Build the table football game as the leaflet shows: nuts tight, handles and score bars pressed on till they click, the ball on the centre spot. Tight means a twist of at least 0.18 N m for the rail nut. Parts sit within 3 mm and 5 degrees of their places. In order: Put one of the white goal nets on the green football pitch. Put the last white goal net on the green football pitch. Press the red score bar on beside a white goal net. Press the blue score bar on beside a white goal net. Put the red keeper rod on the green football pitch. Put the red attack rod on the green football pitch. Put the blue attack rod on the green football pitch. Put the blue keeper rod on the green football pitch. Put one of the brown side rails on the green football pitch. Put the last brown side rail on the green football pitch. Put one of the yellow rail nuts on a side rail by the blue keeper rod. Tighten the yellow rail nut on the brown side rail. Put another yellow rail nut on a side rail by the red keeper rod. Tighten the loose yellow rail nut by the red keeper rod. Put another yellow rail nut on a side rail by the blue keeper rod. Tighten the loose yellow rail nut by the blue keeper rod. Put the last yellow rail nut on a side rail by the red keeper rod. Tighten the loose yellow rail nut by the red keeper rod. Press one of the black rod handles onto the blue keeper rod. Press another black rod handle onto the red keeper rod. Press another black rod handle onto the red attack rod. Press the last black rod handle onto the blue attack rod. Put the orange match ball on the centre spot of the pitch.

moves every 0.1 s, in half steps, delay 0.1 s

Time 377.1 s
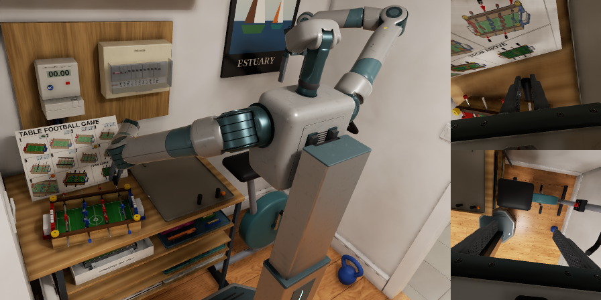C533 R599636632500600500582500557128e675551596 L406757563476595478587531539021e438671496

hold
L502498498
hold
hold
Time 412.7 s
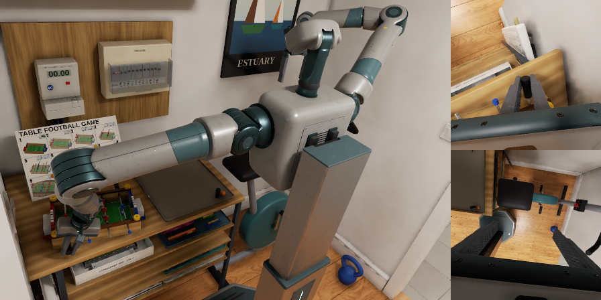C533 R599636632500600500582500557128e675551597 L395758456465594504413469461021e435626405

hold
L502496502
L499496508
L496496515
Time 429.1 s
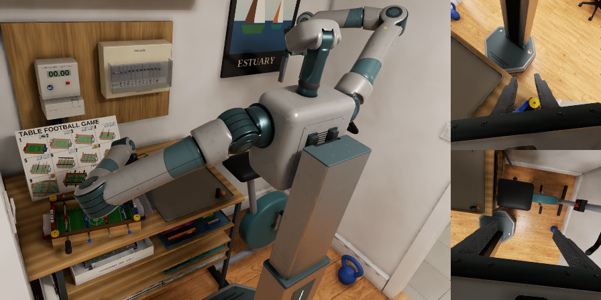C533 R599636632500600500582500557128e675551597 L465738502551583478485483403040e435667432

L646504623516418449500
L643504626521418450500
L637506627527416453500
L633508627531416455500
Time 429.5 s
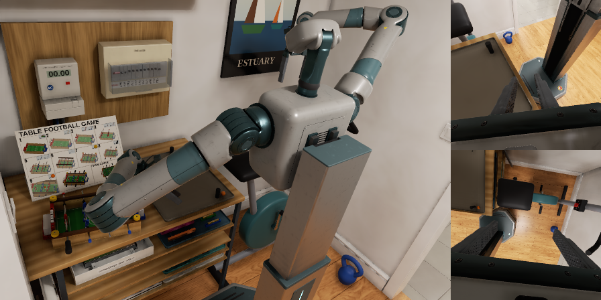C533 R599636632500600500582500557128e675551597 L489739522575565513526489404040e442678431

L627510628536416460500e624602438
L623512627541416463500
L616514624543414467500
L609518619544416473500
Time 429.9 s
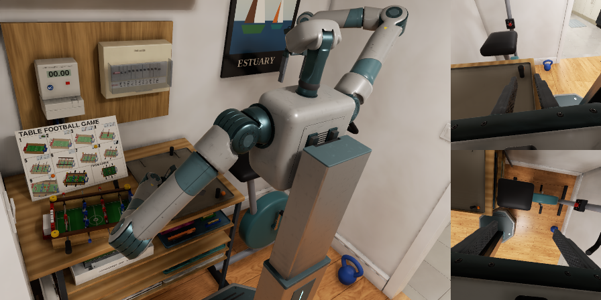C533 R599636632500600500582500557128e675552597 L508740541573544552560495420040e459693422

L597522604541424479500
L580526587536434486500
L558530560527450492500
L536530539517466495500
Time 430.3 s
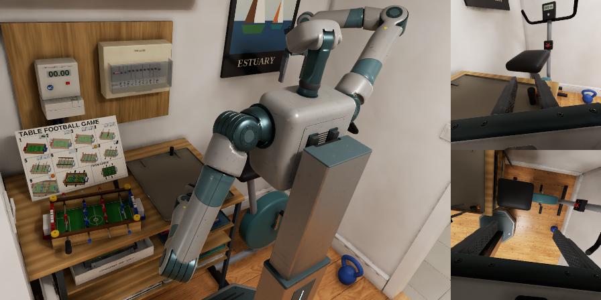C533 R599636632500600500582500557128e675552597 L526744561545516588589499454040e495712418

L519522519
L507512507
hold
hold
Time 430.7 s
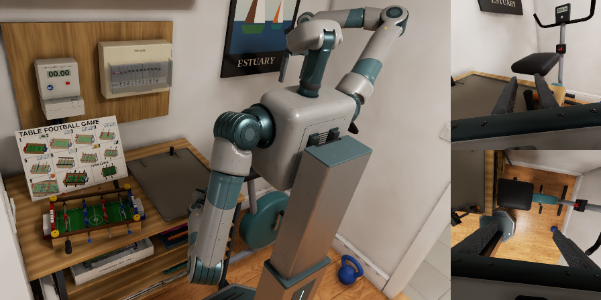C533 R599636632500600500582500557128e675552597 L529747564536510593593500464040e515717420

hold
hold
hold
hold
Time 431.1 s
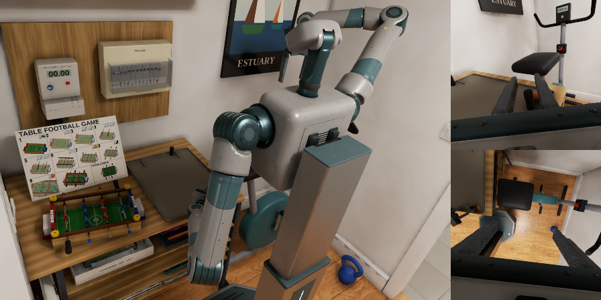C533 R599636632500600500582500557128e675552597 L529748564535511593593500464040e515718420

L497498496
hold
hold
hold
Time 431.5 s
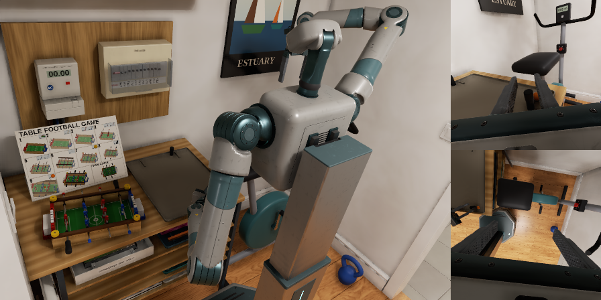C533 R599636632500600500582500557128e675552597 L529748564535511593593500464040e515717420

hold
hold
hold
hold
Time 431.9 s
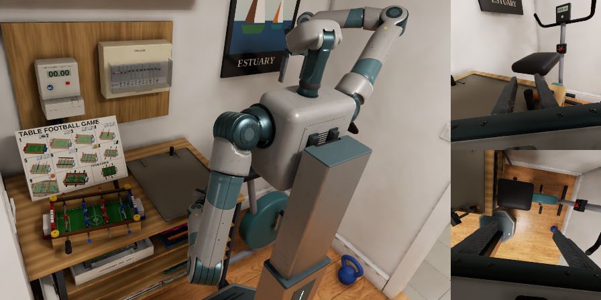C533 R599636632500600500582500557128e675552597 L529747564535511593593500464040e515717420

hold
hold
L501508496502498500500
L503518495
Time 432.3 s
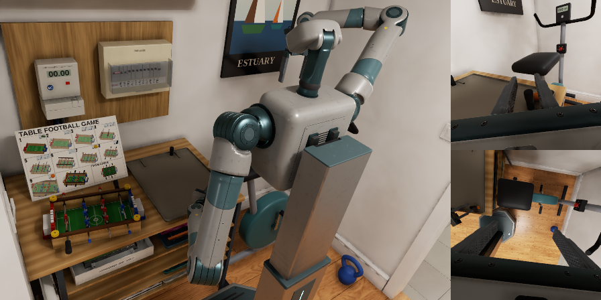C533 R599636632500600500582500557128e675552597 L529748564535511593593500464040e515717420

L503530495
L502534498
L502532498
L500528498
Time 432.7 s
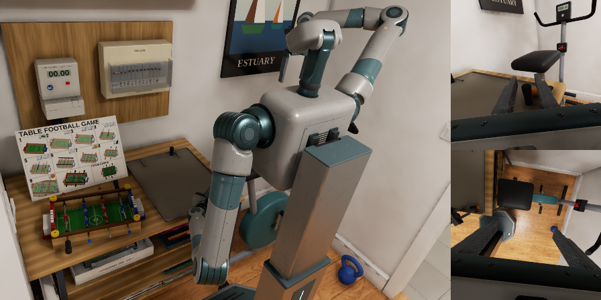C533 R599636632500600500582500557128e675552597 L530752564535510593594500465040e519718421

L500518498
hold
hold
L499500496500500500461
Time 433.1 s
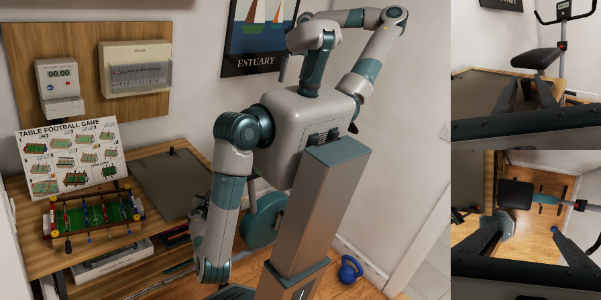C533 R599636632500600500582500557128e675552597 L529755564535510593594500465040e522719423

hold
hold
hold
hold
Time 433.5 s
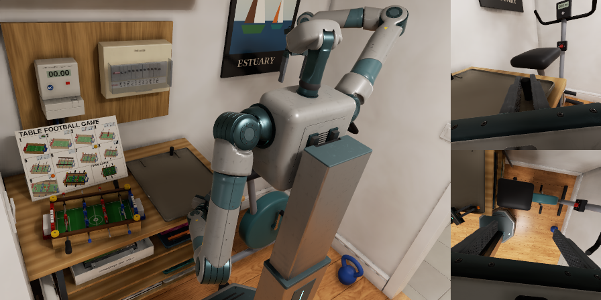C533 R599636632500600500582500557128e675552597 L529755564535510593594500465020e522719423

hold
hold
hold
hold
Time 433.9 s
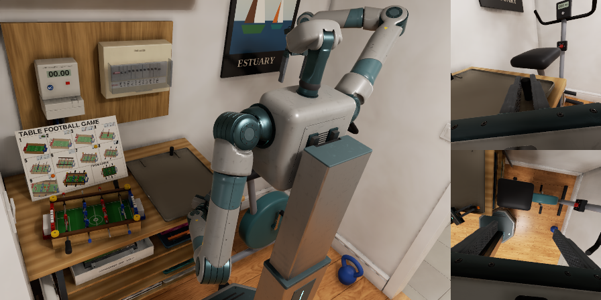C533 R599636632500600500582500557128e675552597 L529755564535510593594500465020e522719423

hold
hold
hold
hold
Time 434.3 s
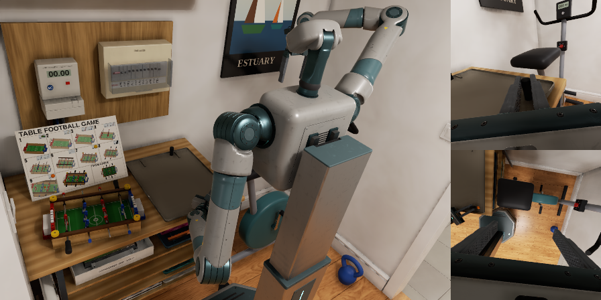C533 R599636632500600500582500557128e675552597 L529755564535510593594500465020e522719423

L499484496
L495464491498504500500
L484438476492514503500
L469418458485526508500e326450462
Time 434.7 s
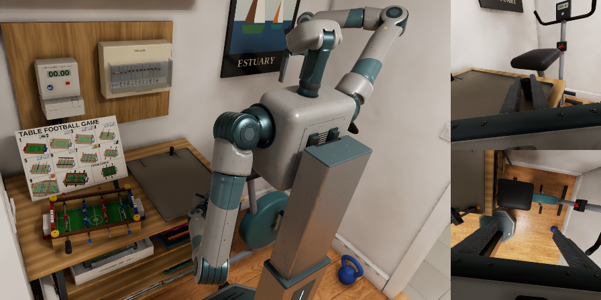C533 R599636632500600500582500557128e675552597 L529752563535511593593500464020e520718422

L449412431476544514500e290430463
L433416407469556519500e274406476
L420432387464568526500e273388495
L410446374463576534500
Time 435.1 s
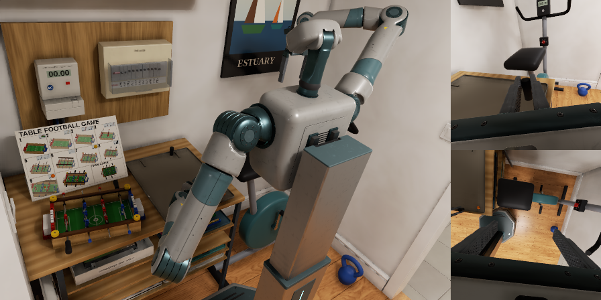C533 R599636632500600500582500557128e675551597 L521739553555526580582501443020e490709415

L400460364464582540500
L391468359467584546500
L385478356471586551500
L379484355476586554500
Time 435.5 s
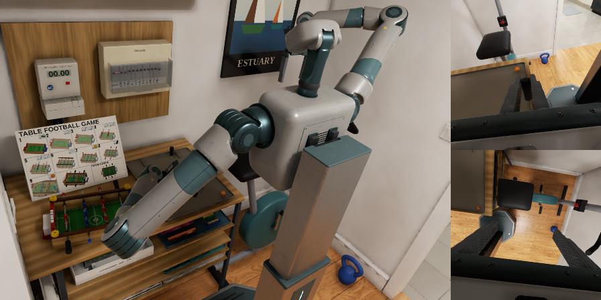C533 R599636632500600500582500557128e675551597 L505733531573554543549502413020e456688418

L372490354482588555500
L369496356489588558500
L367502359497588559500
L364508363503588558500
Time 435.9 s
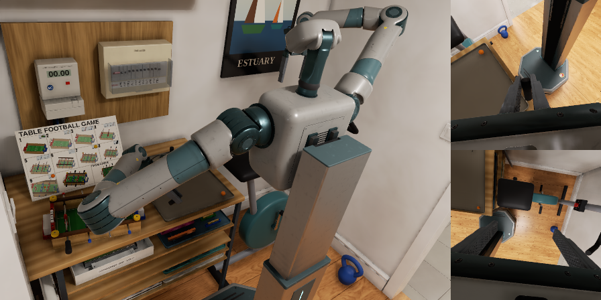C533 R599636632500600500582500557128e675551597 L485732508562579504503503400020e441670421

L364516367511588557500
L363522371517588556500
L366530377524586553500
L367538383530584550500
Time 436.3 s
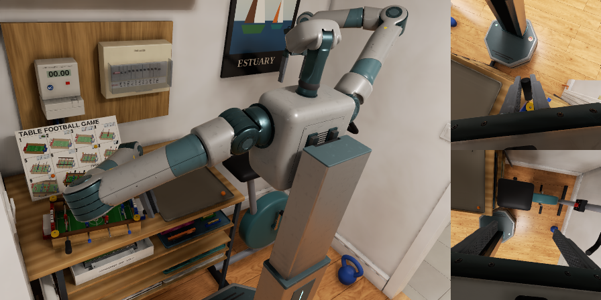C533 R599636632500600500582500557128e675552597 L462735487530594487455502411020e436653415

L374550392533582543500
L382562401536580539500
L402574418533568529500
L425584433529556520500
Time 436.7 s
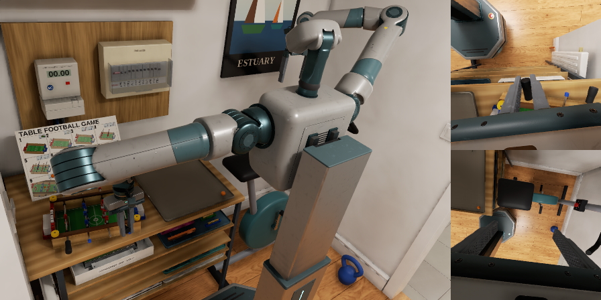C533 R599636632500600500582500557128e675552597 L441744470502600498420501440020e434625406

L453580457520536513500
L474566474511520508500
L490542487
L499520496502502502500
